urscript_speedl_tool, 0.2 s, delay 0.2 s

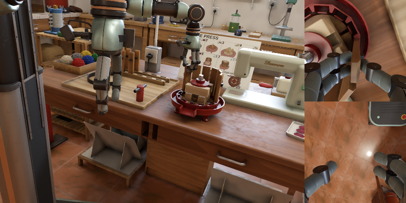R -72 191 425, -1 100 -9, 1 9 100, 54, tips 0 -36 145, 12 35 146, -12 35 146. L 185 296 1055, 2 100 -1, -54 2 84, 6, tips 0 12 145, 12 -11 146, -12 -11 146. Base. Camera 470, 3 41 91, 100 -8 0

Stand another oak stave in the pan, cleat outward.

speedl(in_tool([0.000, 0.000, 0.000, 0.00, 0.00, 0.00]), a=5) # right
rq_move(144) # right
set_thumb([0.000, 0.000, 0.000]) # right
set_index([0.000, 0.000, 0.000]) # right
set_middle([0.000, 0.000, 0.000]) # right
speedl(in_tool([-0.003, -0.002, -0.050, 0.00, 0.00, 0.00]), a=5) # left
rq_move(255) # left
set_thumb([0.000, 0.080, 0.035]) # left
set_index([0.000, -0.060, 0.020]) # left
set_middle([0.000, -0.065, 0.025]) # left
set_base([0.000, 0.000, 0.00])
